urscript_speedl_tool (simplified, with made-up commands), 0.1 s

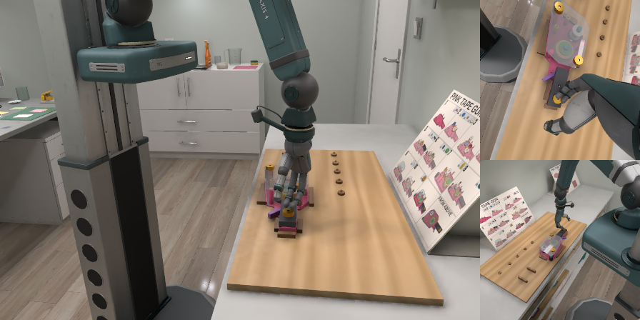R 84 391 774, -35 80 -49, 47 60 65, 53, tips 15 13 125, 24 81 125, 6 81 125. Base. Camera 493, -1 36 93, 100 3 0

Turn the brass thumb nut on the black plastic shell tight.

speedl(in_tool([-0.045, 0.002, -0.002, 0.00, -1.37, -1.81]), a=5)
rq_move(114)
set_thumb([0.000, 0.000, 0.000])
set_index([0.000, 0.000, 0.000])
set_middle([0.000, 0.000, 0.000])
set_base([0.000, 0.000, 0.00])
